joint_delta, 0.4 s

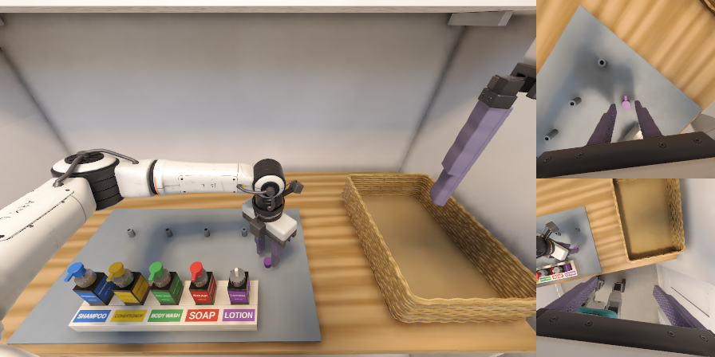R joints 141 36 -111 96 -49 97 -125, 405 -173 393, 0 0 -100, 0 -100 0, 128. L joints 78 35 -89 99 -101 85 42, 454 140 58, 0 0 -100, -39 -92 0, 42. Torso joints 398. Base. Head 20 37. Camera 152 30 560, 75 27 -60, 34 -94 0

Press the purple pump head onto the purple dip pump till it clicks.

L472495485487473472498500 B500500500
